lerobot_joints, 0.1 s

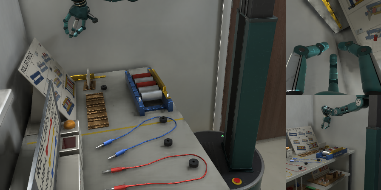R joints 2 69 35 -25 -105 -46, 738 -61 250, 47 3 -88, 63 68 37, 25, tips 0 -21 153, 18 11 152, -18 10 153. Torso joints 624. Base. Camera 277 1278 603, 8 -88 -46, -100 -7 -5
{"j1.pos": 2.0, "j2.pos": 68.9, "j3.pos": 35.4, "j4.pos": -25.3, "j5.pos": -104.7, "j6.pos": -45.6, "grip.pos": 17, "thumb_x.pos": 0.0, "thumb_y.pos": -21.2, "thumb_z.pos": 152.6, "index_x.pos": 18.2, "index_y.pos": 10.5, "index_z.pos": 152.3, "middle_x.pos": -17.9, "middle_y.pos": 10.3, "middle_z.pos": 152.7, "t1.pos": 624.3, "forward.pos": 0.0, "left.pos": 0.0, "turn_left.pos": 0.0}

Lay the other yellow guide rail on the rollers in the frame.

{"j1.pos": 2.0, "j2.pos": 69.2, "j3.pos": 35.7, "j4.pos": -25.4, "j5.pos": -105.2, "j6.pos": -45.9, "grip.pos": 17, "thumb_x.pos": 0.0, "thumb_y.pos": -21.7, "thumb_z.pos": 152.1, "index_x.pos": 18.4, "index_y.pos": 10.9, "index_z.pos": 152.4, "middle_x.pos": -18.3, "middle_y.pos": 10.3, "middle_z.pos": 152.8, "t1.pos": 599.0, "forward.pos": 0.0, "left.pos": 0.0, "turn_left.pos": 0.0}
